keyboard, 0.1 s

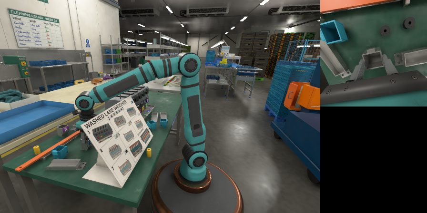R -394 467 737, -12 99 2, 18 0 98, 49. Base. Camera 531, 1 34 94, 100 -2 0

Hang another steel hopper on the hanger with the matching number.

> a4 r17 w3 e4 x10
